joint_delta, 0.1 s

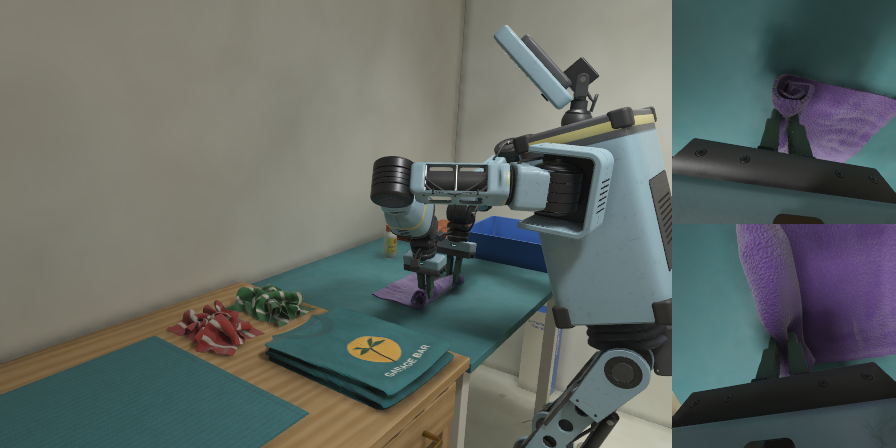R joints 111 24 -122 108 -96 49 -4, 400 -62 836, -2 19 -98, 100 -1 -2, 12. L joints 111 31 -123 111 83 -49 -8, 399 102 837, -2 -20 -98, 100 1 -2, 12. Torso joints 465. Base. Camera -267 1374 1381, 60 -76 -24, -78 -62 2

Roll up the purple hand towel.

R482502523463614533412495 L486500521463618468414494
